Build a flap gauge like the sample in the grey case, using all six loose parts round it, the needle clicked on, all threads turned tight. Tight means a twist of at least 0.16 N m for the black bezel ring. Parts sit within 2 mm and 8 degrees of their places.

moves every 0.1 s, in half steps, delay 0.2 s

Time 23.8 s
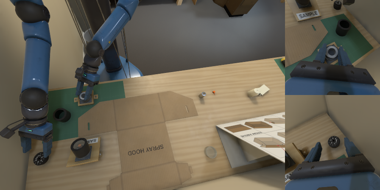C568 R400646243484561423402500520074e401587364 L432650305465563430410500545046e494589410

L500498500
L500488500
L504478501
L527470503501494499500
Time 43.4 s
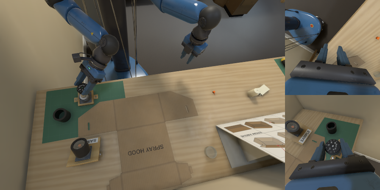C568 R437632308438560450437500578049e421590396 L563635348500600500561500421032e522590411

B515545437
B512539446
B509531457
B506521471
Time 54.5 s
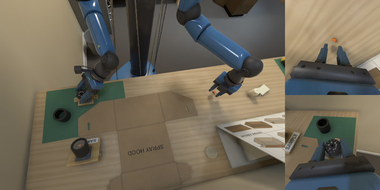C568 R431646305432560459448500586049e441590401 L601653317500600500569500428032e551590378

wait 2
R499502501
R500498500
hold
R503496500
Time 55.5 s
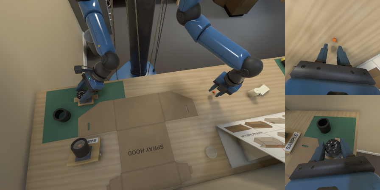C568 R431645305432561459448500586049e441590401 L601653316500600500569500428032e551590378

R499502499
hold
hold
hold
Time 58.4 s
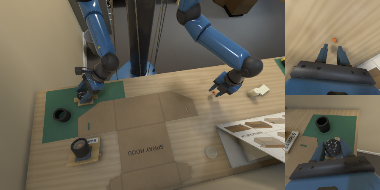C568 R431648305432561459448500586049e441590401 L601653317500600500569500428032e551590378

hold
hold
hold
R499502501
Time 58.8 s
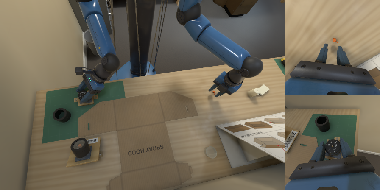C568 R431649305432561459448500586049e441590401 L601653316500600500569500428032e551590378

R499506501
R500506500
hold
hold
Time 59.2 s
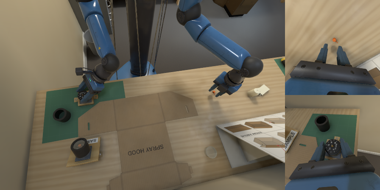C568 R431649306432561459448500586049e442590400 L601653317500600500569500428032e551590378

R500502500501500499510
hold
hold
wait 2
R500500500
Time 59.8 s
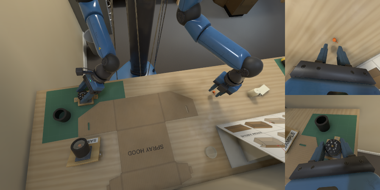C568 R431650306432561459448500586059e442590400 L601653316500600500569500428032e551590378

R500496500 L507504504
R500488500 L517510514
R500478500 L522518518
R500472500 L517524514
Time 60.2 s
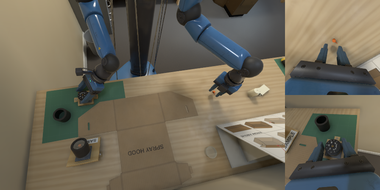C568 R431648305432561459448500586059e441590401 L603654318500600500569500428032e551590378

R498464511500502500500 L510522507
R491458533501508499500 L503516503500500500500
R482462563501516496500 L500508500500500500468
R472472594501524496500 L500502500
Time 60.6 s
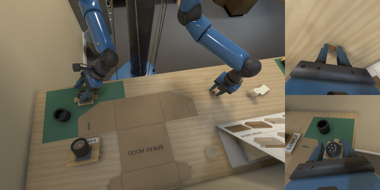C568 R430641309432562461451500587059e440590404 L605659320500600500569500428032e552590378

R468480616501528496500
R467482623501530496500
R465482621501530496500
R467482620501530496500
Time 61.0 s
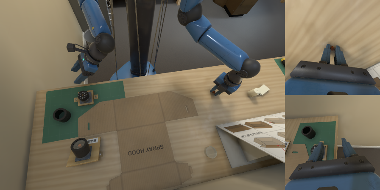C568 R424635332428565475468501595059e433588419 L605659320500600500569500428011e552590378

R471484613503528497500
R473486598503526500500
R480490577501520499500
R485492554500512500500
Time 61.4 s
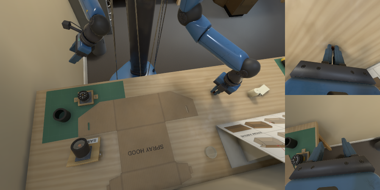C568 R417632356426567491488500599059e426584433 L605659320500600500569500428011e552590378

R490494531501508501500
R496498513
hold
hold
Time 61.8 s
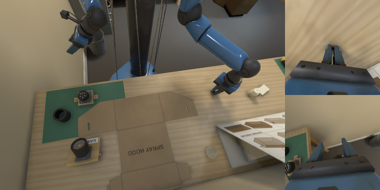C568 R415631364426567496495500600059e423581438 L605659320500600500569500428011e552590378

L493480499
L483460498500498500500
L457454496500492500500
L430456492499486501500
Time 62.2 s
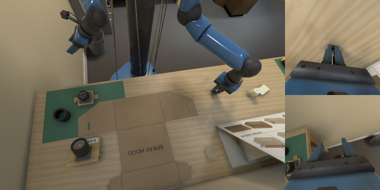C568 R415631364426567496495500600059e423582438 L602654319500600500570500429011e551590379

L406464489499482501500
L389476486501480501500
L382488485501478501500
L382494485499478501500
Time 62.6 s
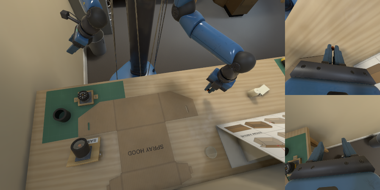C568 R415631364426567496495500600059e423582438 L584647317501600500578500438011e545590386

L382496485499478501500
L382494485500478503500
L381494487500478503500
L382494485500478503500
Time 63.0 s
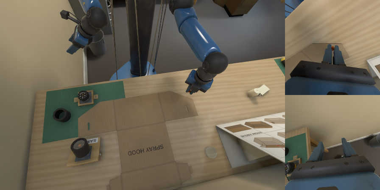C568 R415631364426567496495500600059e423582438 L558646314501600500588499452011e545590392

L382496485500480503500
L381496484500480503500
L381494484500478503500
L381494484500478503500
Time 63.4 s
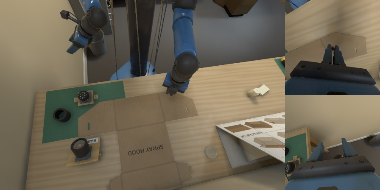C568 R415631364426567496495500600059e423582438 L533645311501600500594499466011e547590389

L381494487500478503500
L381494487500478503500
L381494484500478503500
L381494484499478501500
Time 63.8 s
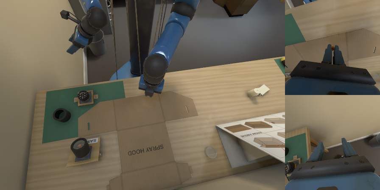C568 R415631364426567496495500600059e423582438 L507643307500600500598500483011e543590378

L381494484499478501500
L381494484501478501500
L381492484501478501500
L379492485500478503500
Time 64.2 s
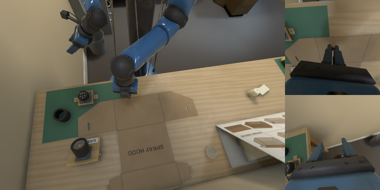C568 R415631364426567496495500600059e423582438 L481642304501600500600499499011e531587365

L379494485500478503500
L382494485499480501500
L395494486499482501500
L408496487500484503500
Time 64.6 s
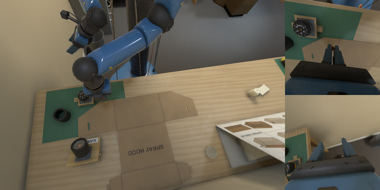C568 R415631364426567496495500600059e423582438 L452641300500600500599500517011e514579354

L425498489501486501500
L443500493500490500500
L463504495499494501500
L480506498499496501500
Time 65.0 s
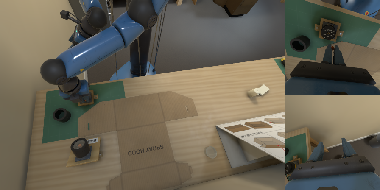C568 R415631364426567496495500600059e423582438 L437641299500600500597500526011e500568347

L493502499
L499500499
hold
hold
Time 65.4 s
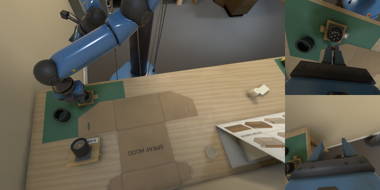C568 R415631364426567496495500600059e423582438 L435642298500600500596500527011e497566346

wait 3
L499500507
L498500514
L495502523
L495506528
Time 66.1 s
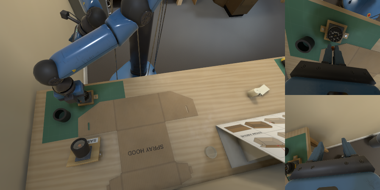C568 R415631364426567496495500600059e423582438 L435642299500600500596500527011e498567347

L495506528
L495504526
L496504519
L498506511
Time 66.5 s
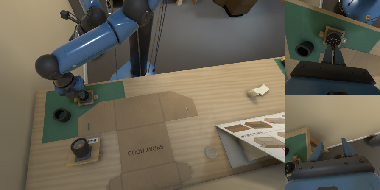C568 R415631364426567496495500600059e423582438 L434643305500600500596500527011e498569350

L497504506
L500502503
hold
hold
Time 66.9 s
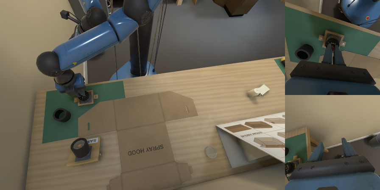C568 R415631364426567496495500600059e423582438 L433644307500600500596500527011e498569351

L500500500
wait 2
L500502500
L500504500
L500504500
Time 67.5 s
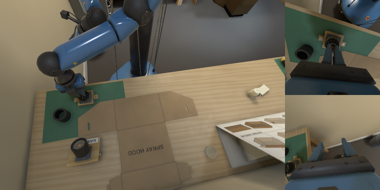C568 R415631364426567496495500600059e423582438 L433644307500600500596500527011e498569351

L500504500
L500504500
hold
hold
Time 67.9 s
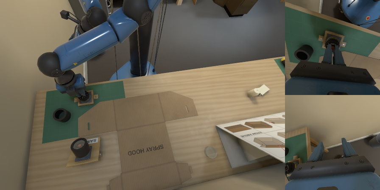C568 R415631364426567496495500600059e423582438 L433645307500600500596500527011e498569351

hold
L501504501
L501506501
L500508500
